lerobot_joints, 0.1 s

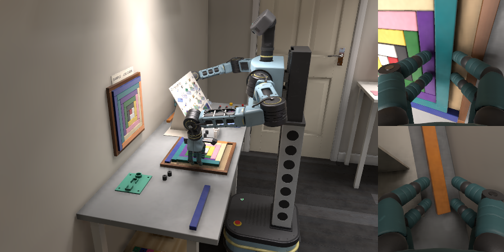R joints 75 56 -89 84 108 -47 23, 585 -210 33, 31 53 -79, 95 -18 26, 29, tips 19 -23 131, 19 22 131, -19 23 131, -19 -23 131. L joints 98 111 -109 113 101 -81 -91, 298 450 33, -1 -31 -95, 0 95 -31, 27, tips 18 23 131, 19 -21 131, -19 -21 131, -19 23 131. Torso joints 628. Base. Camera 14 1587 675, 25 -89 -38, -96 -27 -1
{"right_j1.pos": 75.1, "right_j2.pos": 56.2, "right_j3.pos": -88.8, "right_j4.pos": 84.4, "right_j5.pos": 108.3, "right_j6.pos": -46.8, "right_j7.pos": 22.6, "right_grip.pos": 26, "right_thumb_x.pos": 18.6, "right_thumb_y.pos": -22.7, "right_thumb_z.pos": 130.8, "right_index_x.pos": 18.6, "right_index_y.pos": 22.2, "right_index_z.pos": 131.3, "right_middle_x.pos": -18.6, "right_middle_y.pos": 22.5, "right_middle_z.pos": 131.2, "right_ring_x.pos": -18.6, "right_ring_y.pos": -22.6, "right_ring_z.pos": 131.3, "left_j1.pos": 98.0, "left_j2.pos": 111.3, "left_j3.pos": -108.9, "left_j4.pos": 112.6, "left_j5.pos": 100.9, "left_j6.pos": -80.6, "left_j7.pos": -90.7, "left_grip.pos": 24, "left_thumb_x.pos": 18.4, "left_thumb_y.pos": 22.7, "left_thumb_z.pos": 131.1, "left_index_x.pos": 18.6, "left_index_y.pos": -20.8, "left_index_z.pos": 131.0, "left_middle_x.pos": -18.6, "left_middle_y.pos": -21.0, "left_middle_z.pos": 130.7, "left_ring_x.pos": -18.6, "left_ring_y.pos": 22.8, "left_ring_z.pos": 131.3, "t1.pos": 628.4, "forward.pos": 0.0, "left.pos": 0.0, "turn_left.pos": 0.0}

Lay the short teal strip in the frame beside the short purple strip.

{"right_j1.pos": 75.1, "right_j2.pos": 55.6, "right_j3.pos": -88.6, "right_j4.pos": 83.4, "right_j5.pos": 109.0, "right_j6.pos": -48.2, "right_j7.pos": 21.9, "right_grip.pos": 25, "right_thumb_x.pos": 18.6, "right_thumb_y.pos": -22.7, "right_thumb_z.pos": 130.7, "right_index_x.pos": 18.6, "right_index_y.pos": 22.3, "right_index_z.pos": 131.2, "right_middle_x.pos": -18.6, "right_middle_y.pos": 22.6, "right_middle_z.pos": 131.1, "right_ring_x.pos": -18.6, "right_ring_y.pos": -22.6, "right_ring_z.pos": 131.2, "left_j1.pos": 98.7, "left_j2.pos": 112.1, "left_j3.pos": -105.3, "left_j4.pos": 113.4, "left_j5.pos": 102.1, "left_j6.pos": -84.6, "left_j7.pos": -89.7, "left_grip.pos": 23, "left_thumb_x.pos": 18.4, "left_thumb_y.pos": 21.5, "left_thumb_z.pos": 130.9, "left_index_x.pos": 18.6, "left_index_y.pos": -21.0, "left_index_z.pos": 130.9, "left_middle_x.pos": -18.6, "left_middle_y.pos": -20.9, "left_middle_z.pos": 130.6, "left_ring_x.pos": -18.6, "left_ring_y.pos": 21.6, "left_ring_z.pos": 131.0, "t1.pos": 628.5, "forward.pos": -0.1, "left.pos": 0.1, "turn_left.pos": 0.0}
